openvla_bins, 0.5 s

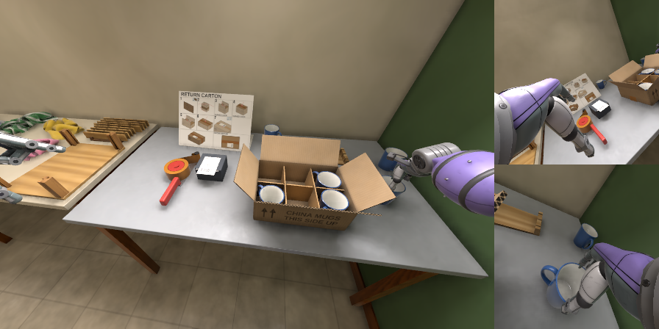R 550 71 628, 0 75 66, 64 -50 58, 54, tips 15 0 125, 15 94 126, 6 44 63, -10 42 56. L -407 12 318, 32 47 82, -35 87 -35, 66, tips 15 9 124, 15 -100 126, 6 -43 74, -10 -40 66. Base. Head 7 41. Camera 1340, 0 -75 -66

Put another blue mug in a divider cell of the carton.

127 71 78 128 128 128 103 128 128 128 128 128 128 128 129 128 128 129 128 128 128 128 128 128 128 175 128 128 128 128 128 128 128 128 128 128 128 128 128 128 128 128 128
